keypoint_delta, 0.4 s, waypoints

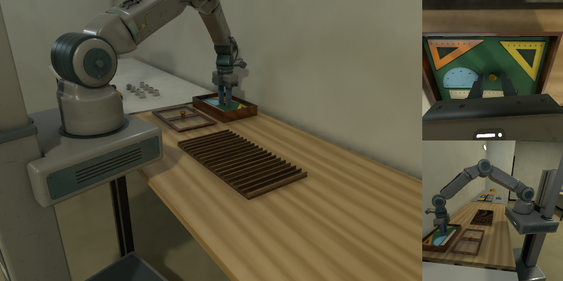R 57 395 1273, 1 100 0, 61 0 -80, 33. Base. Camera 437, 0 41 91, 100 0 0

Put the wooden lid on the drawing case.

R498492500497500504503500496 B500500500
